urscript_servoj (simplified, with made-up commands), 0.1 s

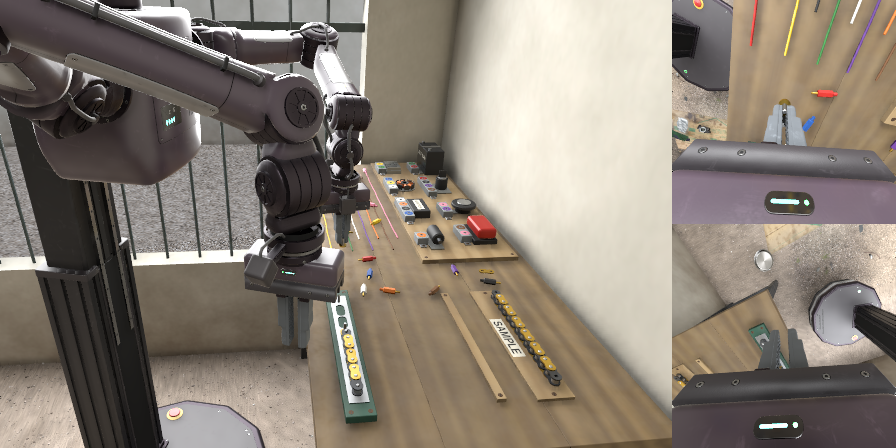R joints -36 124 24 115 -63 17 52, 424 -339 193, 0 0 -100, -100 9 0, 10. L joints 92 41 -112 110 -71 -6 92, 418 161 78, 0 1 -100, 91 41 0, 4. Torso joints 810. Base. Camera 538 -833 596, -12 89 -44, 99 14 2
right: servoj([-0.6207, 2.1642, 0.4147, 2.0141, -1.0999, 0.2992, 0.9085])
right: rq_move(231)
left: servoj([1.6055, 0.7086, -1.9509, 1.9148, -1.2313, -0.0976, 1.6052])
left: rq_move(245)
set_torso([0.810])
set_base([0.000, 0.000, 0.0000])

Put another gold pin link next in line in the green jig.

right: servoj([-0.6140, 2.1625, 0.4146, 2.0159, -1.1044, 0.3027, 0.9076])
left: servoj([1.5833, 0.5180, -1.9081, 1.8244, -1.2453, -0.0757, 1.6692])
left: rq_move(255)
set_torso([0.808])
set_base([0.000, 0.000, -0.0004])
